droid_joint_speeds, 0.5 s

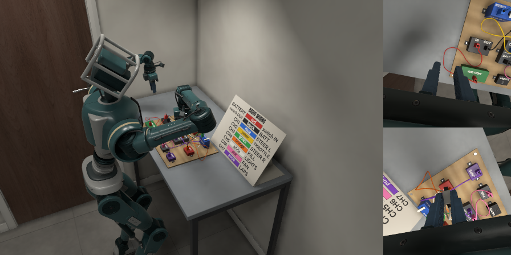R joints 114 27 -100 114 -71 86 13, 363 -74 195, 1 -7 -100, -94 33 -3, 13. L joints 88 85 -70 119 96 -102 -146, 358 389 203, 8 0 -100, 0 -100 0, 25. Torso joints 395. Base. Camera -169 -1259 1109, 35 74 -57, 90 -43 -1

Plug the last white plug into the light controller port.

[-0.23, -0.07, 0.13, 0.38, -0.48, -0.89, 0.29, 1.00, 0.00, 0.00, 0.00, 0.00, 0.00, 0.00, 0.00, 0.78, 0.001, 0.000, 0.000, 0.000]
